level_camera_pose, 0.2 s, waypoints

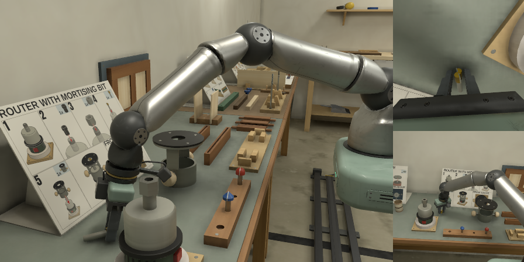R -179 424 682, -22 97 -6, 27 0 -96, 24. Camera 440, 0 29 96, 100 0 0
R455606421478597494527500404024

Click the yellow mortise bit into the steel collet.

R455596420478597494527500404009
